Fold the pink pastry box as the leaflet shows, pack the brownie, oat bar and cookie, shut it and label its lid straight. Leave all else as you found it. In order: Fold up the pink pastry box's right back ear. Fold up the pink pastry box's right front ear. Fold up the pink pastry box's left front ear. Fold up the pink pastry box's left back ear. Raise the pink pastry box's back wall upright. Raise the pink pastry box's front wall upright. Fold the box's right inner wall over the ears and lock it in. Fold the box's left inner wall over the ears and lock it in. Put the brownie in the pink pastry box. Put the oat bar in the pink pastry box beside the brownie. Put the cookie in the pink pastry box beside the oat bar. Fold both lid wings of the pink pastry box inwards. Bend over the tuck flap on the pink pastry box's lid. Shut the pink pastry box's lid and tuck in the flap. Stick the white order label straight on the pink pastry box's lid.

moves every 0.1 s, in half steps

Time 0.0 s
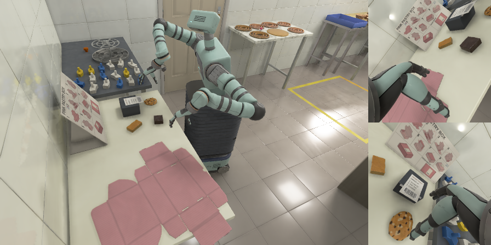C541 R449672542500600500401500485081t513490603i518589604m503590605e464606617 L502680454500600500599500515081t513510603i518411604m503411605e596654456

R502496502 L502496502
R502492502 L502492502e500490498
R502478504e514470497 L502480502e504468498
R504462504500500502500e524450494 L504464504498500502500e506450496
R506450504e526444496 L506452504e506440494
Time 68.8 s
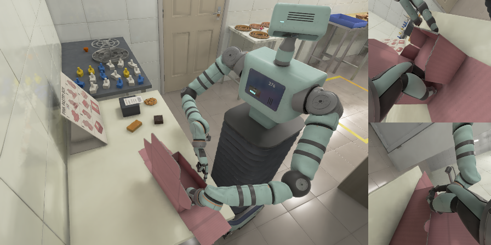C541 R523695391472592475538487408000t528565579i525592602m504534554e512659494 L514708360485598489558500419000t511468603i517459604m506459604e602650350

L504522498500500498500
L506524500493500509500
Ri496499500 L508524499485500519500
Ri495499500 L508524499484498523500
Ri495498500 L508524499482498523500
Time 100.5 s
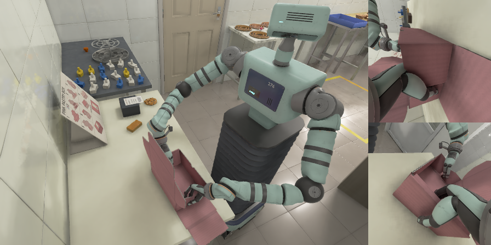C541 R487705411495600499551502414035t513516604i518563606m503564605e505651495 L512707361445575463556500417000t513471604i518462604m503460605e618658351

R500498504496500498500t500505500i500498499m500495500
R497498508492500497500i500499500m500495500
R497498508492500495500t500504500m500500499
R497498508492500495500t500504500m500501500
R497498508490500495500t500504500
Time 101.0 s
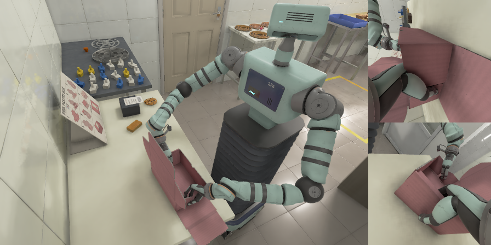C541 R486705412499600493551495414028t513521604i518562605m503562605e506652497 L512707361445575463556500417000t513471604i518462604m503460605e618658351

R497498508490500495500t500504500
R495498508490502497500t500504500
R497498508492502497500t500503500
R497498508492500495500t500504500
R497498508490500495500
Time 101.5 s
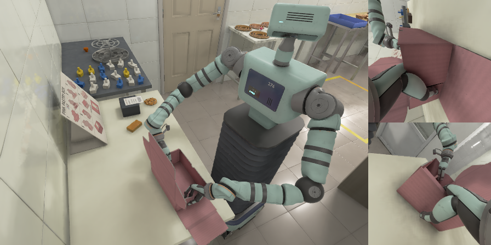C541 R485705413504599484550484415023t513527604i518562606m503563606e507655500 L512707361445575463556500417000t513471604i518462604m503460605e618658351

Rt500504500
Rt500504500i500499500
Li498514492m502513491
Rt499504500
Rt499504500
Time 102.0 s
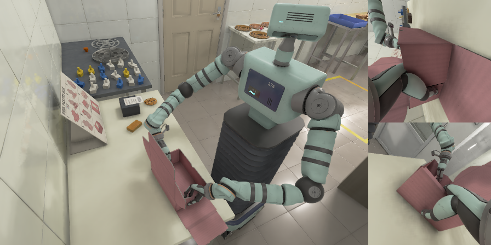C541 R485706414505598481549482415019t513532605i518563606m503563606e508655500 L512707361445575463556500417000t513471604i517462604m503460605e618658351

Rt500504500
R500496502498500496500t500502500i500498500
R500496502493500492500t501508496i500492498m500495498
R500494500493500490500t503519490i499484496m500491497
R502494500493500490500t504528483i499478493m500488496
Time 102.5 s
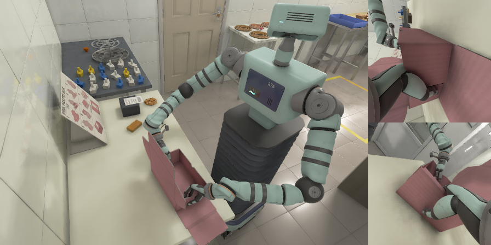C541 R485706414509597479548477415011t512535604i518558605m503560605e508656500 L512707361445575463556500417000t513471604i517462604m503460605e618658351

R502492500491500491500t505528484i499483495m500492498
R502490500491500491500t506529483i500490497m500497499
R502490500t506528484 Li498513493
Rt506529484m501500500
hold
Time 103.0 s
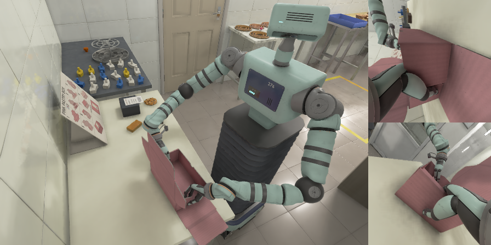C541 R485706413511597478547475415006t511534604i518551603m503554603e508656499 L512707361446575463556500417000t513471604i518462604m503460605e618659351

hold
R504498500498498498500t506527486i499495499m500501501
R504504500504498502500t506523489i499498500m499502501
R504506500508498501500t505519491i500499500m499503501
R506508498510500503500t504515493i500499500
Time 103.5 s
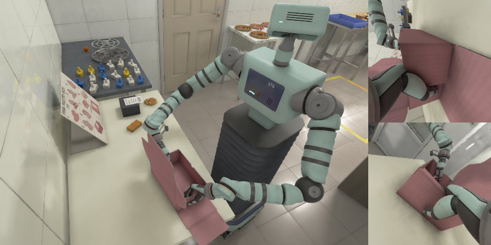C541 R485707413509598483548481414006t512537603i517554604m503556604e508655498 L512707362445575463556500417000t513471604i518461604m503460605e618659351

R506514498512500505500t504513494
R506516498512498505500t504511495i500498499
R506514498t504509496
Rt504508497 L500502498498500502500
R504512500502500500500t502506497i500496499
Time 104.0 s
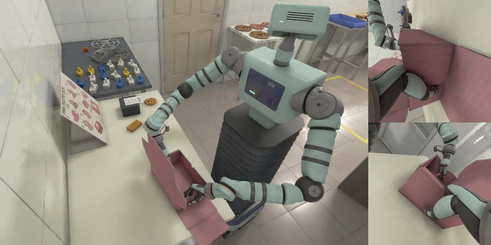C541 R485708413505599490549489413005t512539602i518556604m503558605e507653496 L512707362445575463556500417000t513470604i518461604m503460605e618658351

Rt502506498
Ri500497500
R502518500
R500522502 Lm502514491
R500522502t502506498
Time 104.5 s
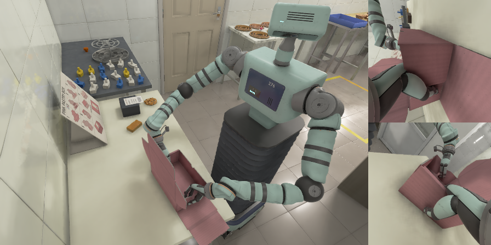C541 R485708413505599490549489413006t512539602i518556605m503558605e507654496 L512707362445575463556500417000t513470604i518461604m503460605e618658351

hold
R502524502
hold
hold
R500526502
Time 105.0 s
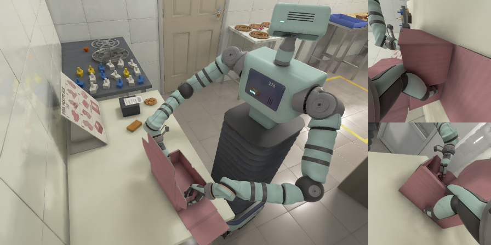C541 R485708413505599490549489413006t512539602i518556605m503558605e507654495 L512707362445575463556500417000t513470604i518461604m503460605e618658351

Rt503513494i499492497m500497498
R502524502t504522488i499485495m501493498
Rt504523487i499485495m501493498
Rt505523487i500485495
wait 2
L498500498500500500500
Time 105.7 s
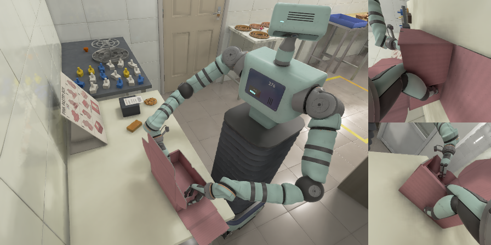C541 R484708413505599490549489413004t512540602i518555604m504557604e507654495 L512707362446575463556500417000t513470604i518461604m503460605e618658351

Lm502515490
hold
hold
L498500498500500500500
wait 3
Lt504478490i498510495m501511493
L500500498500500502500t501493498i499503499m500503498
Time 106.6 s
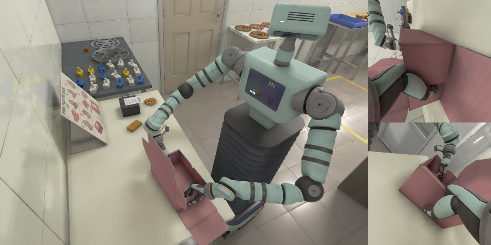C541 R484708413505599490549489413004t512540602i518555604m504557604e507654495 L512707362446576463556500417000t513470604i518461604m503461605e617658351

L500500500498500504500t500501500i500499500m500499500
Lt500501500i500499500m500499500
Lt500501500i500497500m500498500
Lt500501499i501493501
Lt500504499i501489500m500492500
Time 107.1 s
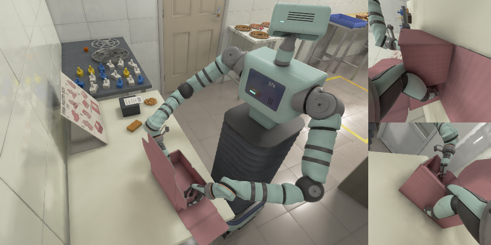C541 R484708413505599490549489413004t512540602i518555604m504557604e507654495 L512707362445575463556500417003t513474604i518460605m503458605e618659351

Lt500510500i501481500m500484500
Lt500514500i500483500m500486500
Lt500513500i499488500m500489500
Lt500505500m500494500
Lt500499501
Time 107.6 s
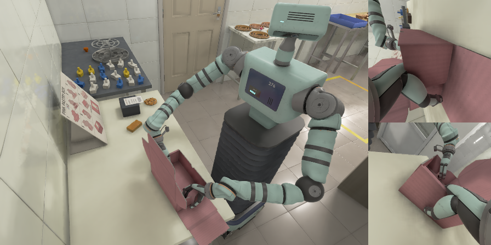C541 R484708413505599490549489413004t512540602i518555604m504557604e507654496 L512707362445575463556500417036t513489604i518440605m503441605e618659351

Lt500495500
Lt500495500
L498500500
hold
L502488504
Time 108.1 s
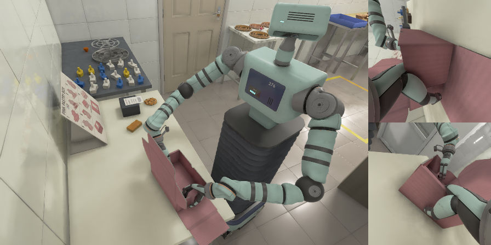C541 R484708413505599490549489413004t512540602i518555604m504557604e507654496 L512706362445575463556500417031t513483604i518440605m503439605e618659351

L513450511
L525420512502496502500
L532432498506488500500t500499500
L533456482512480495500
L534476468518474495500
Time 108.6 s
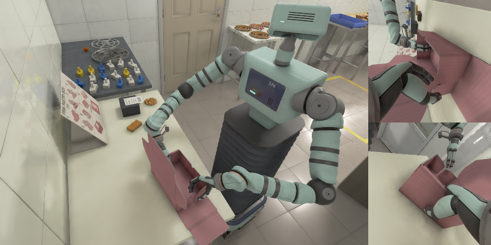C541 R484708413505599490549489413004t512540602i518555604m504557604e507654495 L520691361450578461565504424031t513483604i518440605m503439605e626657347

L536490462520470495500
L535498458520468493500
L533502458520468495500
L533504458520468495500
R502526504 L533508458520468493500e531510510
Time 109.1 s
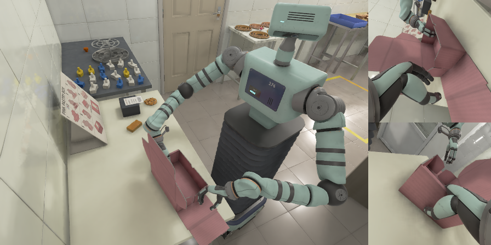C541 R484708413505599490549489413004t512540602i518555604m504557604e507654496 L531692350466587465585512449030t513482604i518440605m503439605e636657347

L533514460520468493500
L532518462520468495500
L530518462520468495500
L530518462520468493500
L530518464520468493500
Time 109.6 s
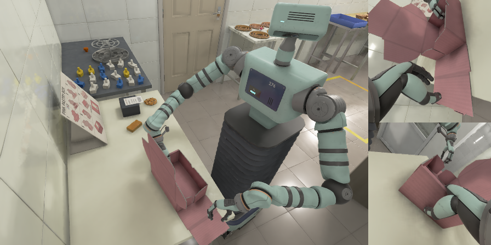C541 R484708413505599490549489413004t512540602i518555604m504557604e507654496 L541697339481595475597514480030t513482604i518440605m503439605e643659350

L530516464520468495500
L530516462520468495500
L528516462520468493500
L526516464520468493500
L524514464520468493500
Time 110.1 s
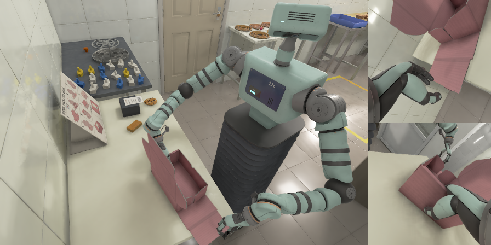C541 R484708413505599490549489413004t512540602i518555604m504557604e507654496 L549702330492599490599509513030t513482604i518440605m503439605e647660351

L524514464520468493500
L522510466518472495500
L511506479510482495500
L502502494502494498500
hold
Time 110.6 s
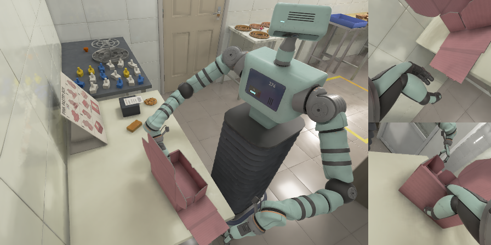C541 R484708413505599490549489413004t512540602i518555604m504557604e507654496 L554704324496600499595504530030t513482604i518440605m503439605e647660351

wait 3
L498498500
hold
L498498500
hold
hold
Li500499500
Lt515497501i501488501m500495502
Lt534477493i502469496m500480503
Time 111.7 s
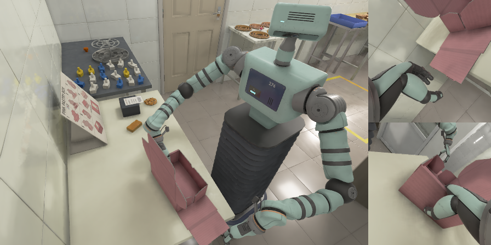C541 R484708413505599490549489413004t512540602i518555604m504557604e507654496 L554704325496600499595504530034t522481605i518432606m503436607e647659351

Lt542459480i503454486m500451495
Lt528448467i504457479m501442481
Lt502450464i503472481m501462483
Lt489467474m501480485
Lt488484489
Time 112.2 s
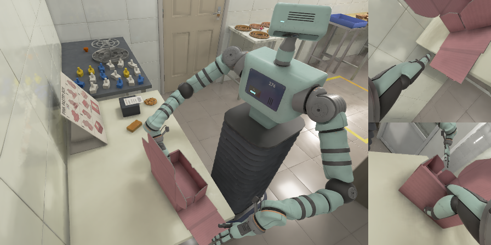C541 R484708413505599490549489413004t512540602i518555604m504557604e507654496 L554704325496600499595504530025t552416563i522382584m504374589e647659351

Lt493497500i501502503m500506504
Lt495506509i501510509m500550519
Lt490513514i502520516m500585496
Lt483517513i501520514m501577460
Lt482514508i501516509m504541449
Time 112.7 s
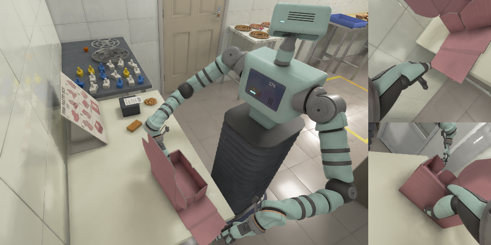C541 R484708413505599490549489413004t512540602i518555604m504557604e507654496 L554704325496600499595504530000t535428578i524401600m505464575e647659351

Lt488506502i500509504m502508468
Lt496502500m499500489
Lt500503501m499500496
L500504500502500502500
L504524502513498507500t500502501m500500499
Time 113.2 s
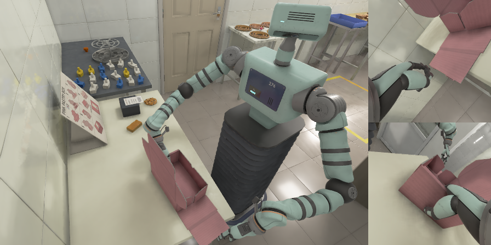C541 R484708413505599490549489413004t512540602i518555604m504557604e507654496 L554705325495600501595505530000t528434579i524407602m504466554e648660351

L506542504523496514500
L504552502527498518500e503518520
L498554502527500518500e493520518
L493540509525500516500
L489520515521500513500
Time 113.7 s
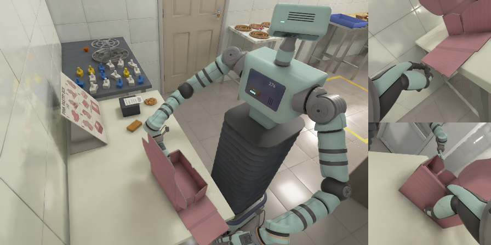C541 R484708413505599490549489413004t512540602i518555604m504557604e507654496 L553717328479594527594512533000t528434580i524407602m505466554e647664356

L489494513508500505500
L491474511
L493462509
L492458507502502502500
L490454505504508506500
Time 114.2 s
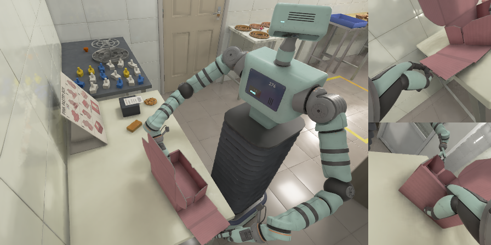C541 R484708413505599490549489413004t512540602i518555604m504557604e507654496 L552709329477593528593513533000t528434580i522408602m505466554e649662354

L488452505505516510500i503499499
L486450503501524510500
L482448503495530510500
L478446507493532509500i502499500
L477446512490532507500i502499500
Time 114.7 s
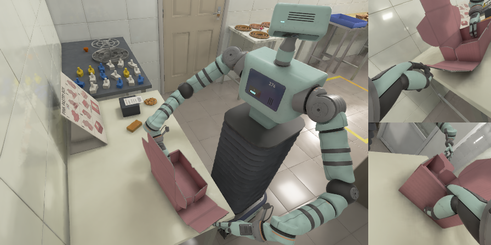C541 R484708413505599490549489413004t512540602i518555604m504557604e507654496 L548695331476592531597522508000t528434580i524408602m505466554e646658349

L473450518488532507500
L467452522488532507500
L466456524488532505500
L466460526488532505500
L464466530488532505500i500499499
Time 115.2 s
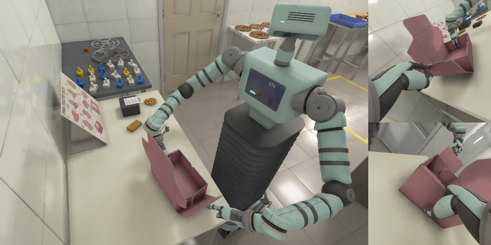C541 R484708413505599490549488413004t512540602i518555604m504557604e507654496 L540683337480594527593527476000t528434580i525408602m505466554e638654344

L462474533490532505500
L462486533490532505500
L464494532490532505500i500499500
L468498530492532505500i500500501
L472498526492532505500i500499500
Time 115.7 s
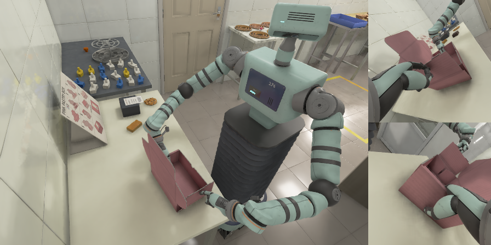C541 R484708413505599490549489413004t512540602i518555604m504557604e507654496 L531681346483596524580528446000t528434580i525408602m505466554e624652344

L473498522490532503500
L477498518490532503500
L481498515490532503500
L487498513492530503500
L493498509496518502500
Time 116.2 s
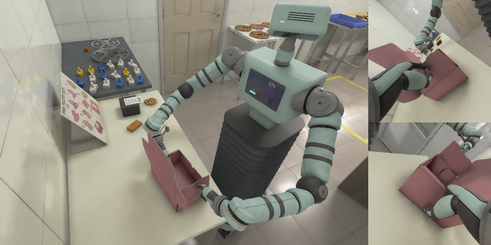C541 R484708413505599490549489413004t512540602i518555604m504557604e507654496 L526680350486597521560525424000t528434580i524408602m505466554e612648344

L496498502498506500500
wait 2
Li499500500
Lt499507508m500501505
Lt497526521i497501501m500498523
Lt491557525i496504502m499475545
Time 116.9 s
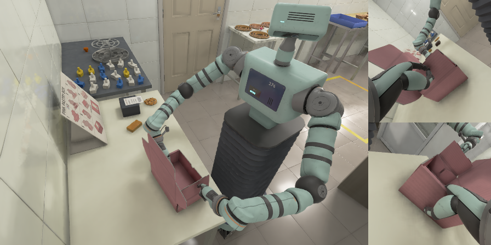C541 R484708413505599490549489413004t512540602i518555604m504557604e507654496 L526680350487597520559524423000t527442589i523408602m505468562e611648345

Lt488563516i496505503m499455544
Lt488548504i497502501m499448525
Lt492527497i497499500
Lt496513497m500483500
Li498497499
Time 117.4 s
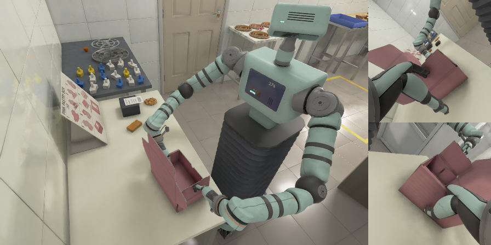C541 R484708413505599490549489413004t512540602i518555604m504557604e507654496 L526680350487597520559524423081t513508604i518412605m503413605e611648345

Li500498499m500496500
Li500499500
L494496506t500497501i500504501m500503500
L484488525496500504500t500496502i500505501m500505500
L474482538495502508500t500496501i500506501
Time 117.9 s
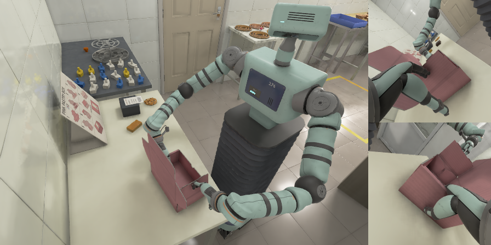C541 R484708413505599490549489413004t512540602i518555604m504557604e507654496 L524679354484597518558524422079t513507604i517416606m503415606e611648345

L474490538t500494501i500505500m500504500
L478500530t500494500m500504499
L482506525i500503500m500504500
L482512525t500497500i500504500m500505500
L482516525498500500500t500496500i501503500m500505500
